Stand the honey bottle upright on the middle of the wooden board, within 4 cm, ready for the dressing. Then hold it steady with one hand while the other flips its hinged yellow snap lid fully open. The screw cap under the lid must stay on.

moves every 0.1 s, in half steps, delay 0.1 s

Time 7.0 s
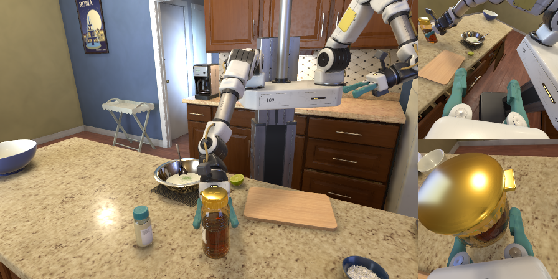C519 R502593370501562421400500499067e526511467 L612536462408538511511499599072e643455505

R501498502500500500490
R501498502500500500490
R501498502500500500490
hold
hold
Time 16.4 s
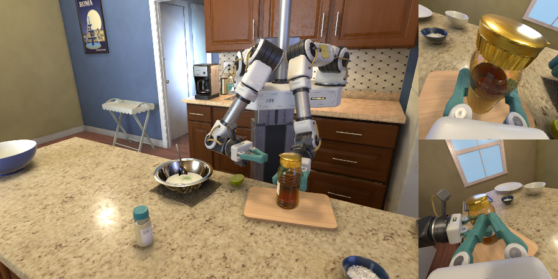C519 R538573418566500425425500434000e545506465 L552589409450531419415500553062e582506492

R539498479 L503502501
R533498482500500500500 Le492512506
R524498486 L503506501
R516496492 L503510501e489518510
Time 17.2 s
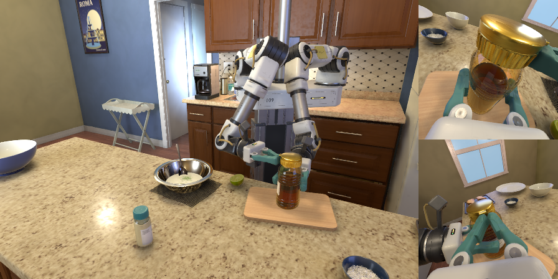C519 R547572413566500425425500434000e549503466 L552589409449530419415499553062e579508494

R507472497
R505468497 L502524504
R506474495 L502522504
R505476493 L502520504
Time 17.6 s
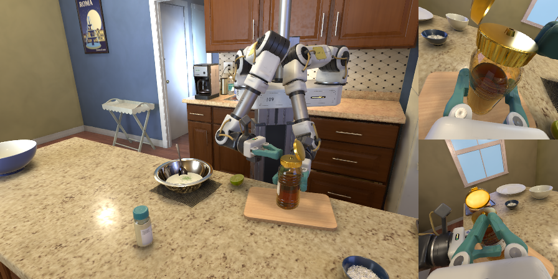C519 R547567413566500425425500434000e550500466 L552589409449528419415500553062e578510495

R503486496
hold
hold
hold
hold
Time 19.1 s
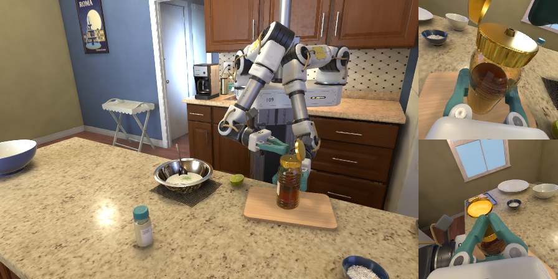C519 R551563409568511428428500431000e554494469 L552589409449529419415500553062e578510496

R542492477523492524500
R541500478522492523500
R537508480515494517500
R533514482509498509500
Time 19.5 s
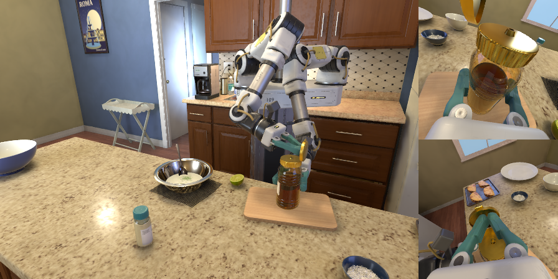C519 R560562404569533436432501427000e562487473 L552589409449529419415500553062e578510496

R523516489
R515516495501500502500
R508510498
hold
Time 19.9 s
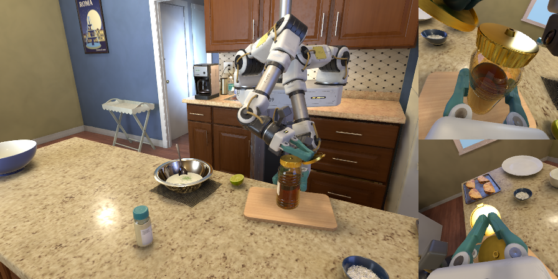C519 R564566401568537437432500426000e564488473 L552589409449529419415500553062e578509496

hold
R490482507504506503500 L502506504504500498510
R475464517505512506500
R453456527508516507500
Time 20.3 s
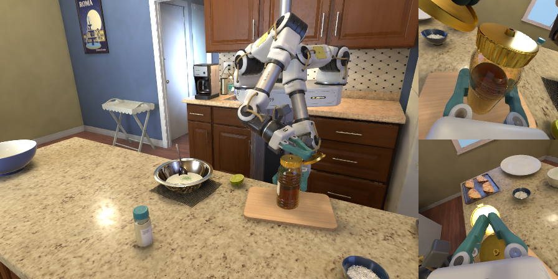C519 R562564402566539436430501428000e565487474 L552589409449530419415500553062e578509496

R436460533511518508500
R423468537512520510500
R420474541512520510540 L503496505
R426480540512520510540 L514496520
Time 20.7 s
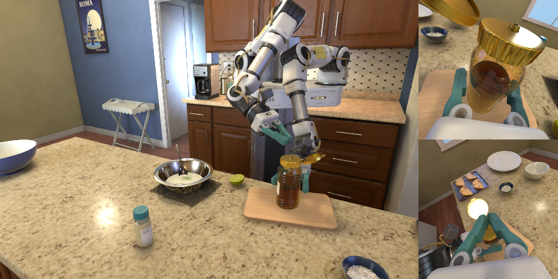C519 R548556409554548431421501439000e564476479 L552590409450531419415500553072e578510496

R432486538511518508540 L527496538
R442490532510516506540 L541494553503504496500
R454492524509512505540 L552492561508508494500
R474494515505506502540 L559488558512512492500
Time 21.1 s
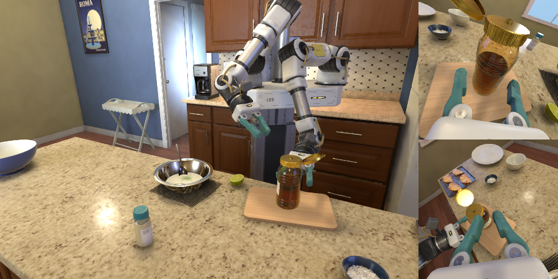C519 R534554416543556429414501449029e562471482 L559589417449533421416501555072e577506498

R490498507501502502532 L561486553515516490500
L556484542515514490500e517458494
L548484530514512491500e524460486
L528490517e520476486
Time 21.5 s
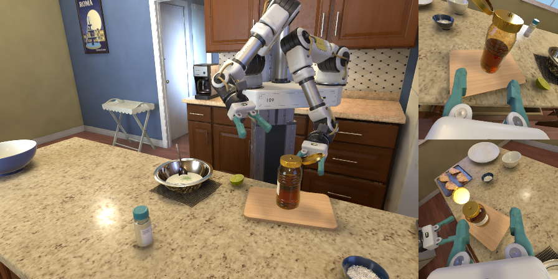C519 R532554417541557429413500451072e561470483 L571586427444545430422500562072e578497499

Le506492495
L501500502500502500500
L501498502
hold
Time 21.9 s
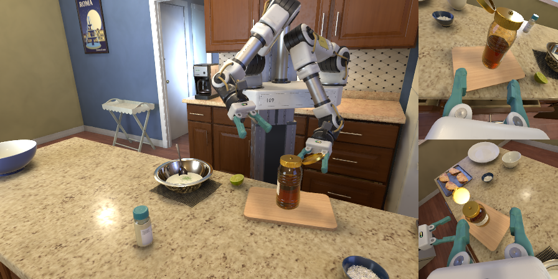C519 R532554417541557429413500451072e561470483 L573586428443547432423500564072e580494497

hold
hold
R504498505 L503498501
R504496505
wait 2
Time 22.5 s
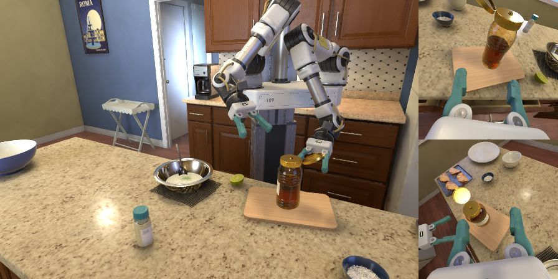C519 R532553417541557429413500451072e561470483 L573586428443547432423500564072e580494497

hold
hold
hold
R502498504
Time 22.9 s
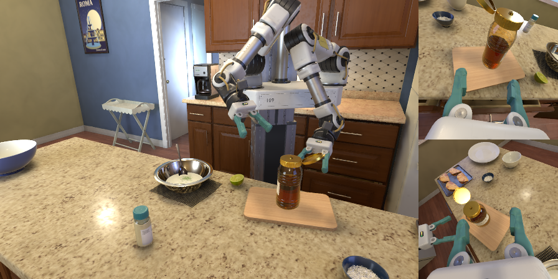C519 R532553417541557429413500451072e561470483 L573586428443547432423500564072e580494497

hold
hold
hold
hold
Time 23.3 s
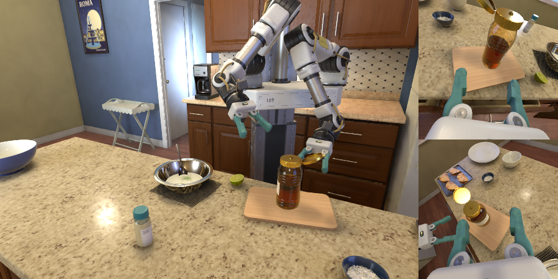C519 R532553418541557429413500451072e561470483 L573586428443547432423500564072e580494497

done
